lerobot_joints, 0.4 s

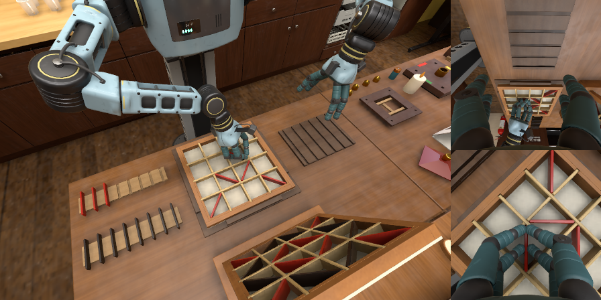R joints 88 33 -111 113 -119 53 -44, 444 -20 41, 28 28 -92, 71 -70 0, 0, tips 19 -7 131, 19 7 130, -19 9 131, -19 -9 131. L joints 105 67 -105 110 -72 76 39, 448 232 172, 0 -30 -95, 100 0 0, 112, tips 19 66 131, 19 -66 131, -19 -66 131, -19 66 131. Torso joints 680. Base. Camera 767 -214 622, -51 22 -83, 42 91 -1
{"right_j1.pos": 88.2, "right_j2.pos": 32.7, "right_j3.pos": -111.0, "right_j4.pos": 113.2, "right_j5.pos": -118.6, "right_j6.pos": 52.8, "right_j7.pos": -43.9, "right_grip.pos": 0, "right_thumb_x.pos": 18.6, "right_thumb_y.pos": -6.6, "right_thumb_z.pos": 130.6, "right_index_x.pos": 18.6, "right_index_y.pos": 6.8, "right_index_z.pos": 130.2, "right_middle_x.pos": -18.6, "right_middle_y.pos": 9.4, "right_middle_z.pos": 131.0, "right_ring_x.pos": -18.6, "right_ring_y.pos": -9.1, "right_ring_z.pos": 131.1, "left_j1.pos": 105.1, "left_j2.pos": 67.0, "left_j3.pos": -104.8, "left_j4.pos": 109.5, "left_j5.pos": -71.5, "left_j6.pos": 75.9, "left_j7.pos": 39.4, "left_grip.pos": 100, "left_thumb_x.pos": 18.7, "left_thumb_y.pos": 66.1, "left_thumb_z.pos": 131.1, "left_index_x.pos": 18.6, "left_index_y.pos": -66.1, "left_index_z.pos": 130.9, "left_middle_x.pos": -18.6, "left_middle_y.pos": -66.2, "left_middle_z.pos": 131.0, "left_ring_x.pos": -18.6, "left_ring_y.pos": 66.3, "left_ring_z.pos": 131.0, "t1.pos": 679.7, "forward.pos": 0.0, "left.pos": 0.0, "turn_left.pos": 0.0}

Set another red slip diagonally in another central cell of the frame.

{"right_j1.pos": 87.9, "right_j2.pos": 31.9, "right_j3.pos": -111.1, "right_j4.pos": 112.3, "right_j5.pos": -118.1, "right_j6.pos": 53.0, "right_j7.pos": -44.2, "right_grip.pos": 0, "right_thumb_x.pos": 18.6, "right_thumb_y.pos": -5.2, "right_thumb_z.pos": 129.2, "right_index_x.pos": 18.6, "right_index_y.pos": 4.4, "right_index_z.pos": 128.9, "right_middle_x.pos": -18.6, "right_middle_y.pos": 4.4, "right_middle_z.pos": 128.8, "right_ring_x.pos": -18.6, "right_ring_y.pos": -4.1, "right_ring_z.pos": 129.0, "left_j1.pos": 105.1, "left_j2.pos": 67.0, "left_j3.pos": -104.8, "left_j4.pos": 109.5, "left_j5.pos": -71.5, "left_j6.pos": 75.9, "left_j7.pos": 39.4, "left_grip.pos": 100, "left_thumb_x.pos": 18.7, "left_thumb_y.pos": 66.0, "left_thumb_z.pos": 131.2, "left_index_x.pos": 18.6, "left_index_y.pos": -66.0, "left_index_z.pos": 130.9, "left_middle_x.pos": -18.6, "left_middle_y.pos": -66.1, "left_middle_z.pos": 130.8, "left_ring_x.pos": -18.6, "left_ring_y.pos": 65.9, "left_ring_z.pos": 130.8, "t1.pos": 679.7, "forward.pos": 0.0, "left.pos": 0.0, "turn_left.pos": 0.0}
